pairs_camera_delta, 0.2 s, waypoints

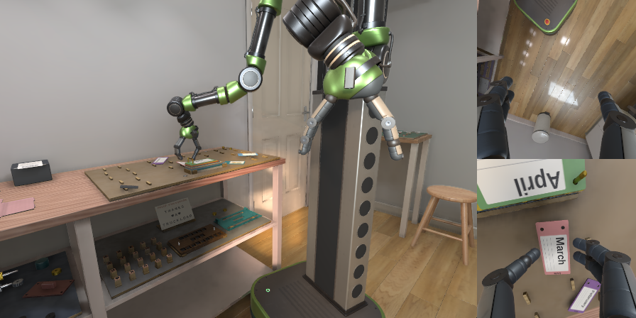R -243 -11 1140, -12 99 13, -81 -2 -58, 50, tips 0 -34 146, 12 33 147, -12 33 147. L 193 -19 430, 3 98 22, 87 8 -48, 126, tips 0 75 145, 12 -74 147, -12 -74 147. Base. Camera 295, -3 -97 -22

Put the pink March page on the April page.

R: position x=+2 y=+7 z=+3 rotation rx=-1.4 ry=-0.3 rz=+1.5 grip=-1 thumb thumb_x=+0 thumb_y=+0 thumb_z=+0 index index_x=+0 index_y=+0 index_z=+0 middle middle_x=+0 middle_y=+0 middle_z=+0 | L: position x=+0 y=+0 z=+0 | base forward=+0 left=+0 turn_left=+0.0
